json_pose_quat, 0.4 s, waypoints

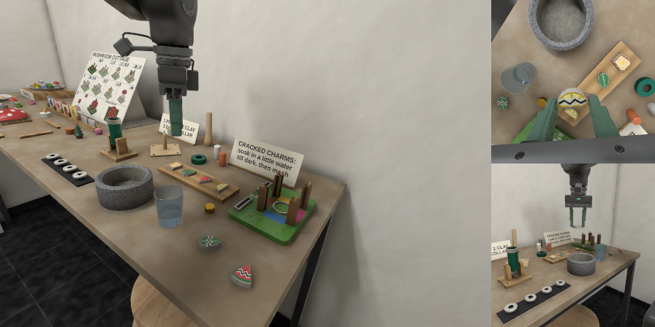R 507 49 964, 0 -1 -100, 70 72 0, 39. Base. Camera 192 -328 1114, 77 48 -43, 56 -82 9
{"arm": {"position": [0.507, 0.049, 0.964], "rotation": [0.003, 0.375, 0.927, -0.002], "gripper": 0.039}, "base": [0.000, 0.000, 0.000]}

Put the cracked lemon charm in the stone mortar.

{"arm": {"position": [0.427, 0.115, 0.944], "rotation": [0.000, 0.347, 0.938, 0.002], "gripper": 0.015}}
